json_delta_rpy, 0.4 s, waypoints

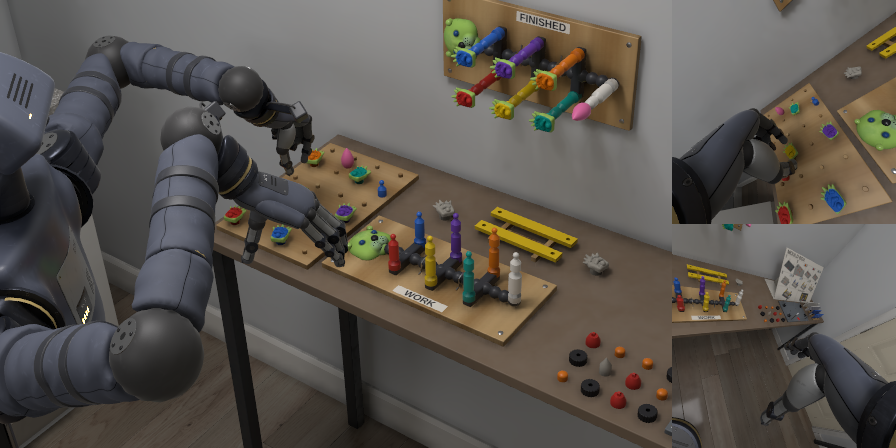R 433 -88 324, 0 0 -100, 100 0 0, 96, tips 15 -12 123, 21 106 124, 4 106 125, -13 107 122, -28 104 102. L 435 425 137, 0 -1 -100, -61 -79 1, 16, tips 15 -25 125, 15 -69 125, 6 -43 74, -10 -40 66, -21 -39 60. Base. Camera 485 -1261 1205, 1 81 -58, 100 -5 -7

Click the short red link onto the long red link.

{"right": {"position": {"x": 0.0, "y": -0.2, "z": -0.1}, "rotation": {"roll": 0.0, "pitch": -0.1, "yaw": 0.0}}, "left": {"position": {"x": -61.2, "y": 41.3, "z": -34.2}, "rotation": {"roll": 0.1, "pitch": 0.3, "yaw": 0.0}, "thumb": {"thumb_x": 0.2, "thumb_y": -0.1, "thumb_z": 0.0}, "index": {"index_x": 0.1, "index_y": 0.3, "index_z": 0.0}, "middle": {"middle_x": 0.0, "middle_y": -0.1, "middle_z": 0.2}, "ring": {"ring_x": 0.0, "ring_y": -0.1, "ring_z": -0.4}, "little": {"little_x": 0.3, "little_y": -0.3, "little_z": -0.3}}}
